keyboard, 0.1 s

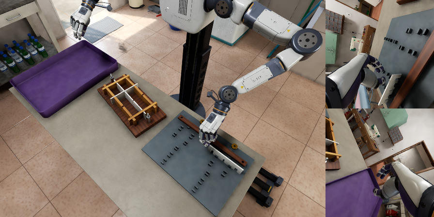R -442 619 944, -41 88 -24, -12 -31 -94, 37, tips 15 21 124, 24 72 125, 6 73 125, -10 40 66, -21 39 60. L 201 798 412, 21 88 -42, 88 1 47, 19, tips 15 -30 124, 24 -64 125, 7 -64 125, -10 -40 66, -21 -39 59. Base. Camera 905, -1 80 60, 100 1 0

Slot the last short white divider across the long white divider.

L> d12 f3 s8 q4 x1
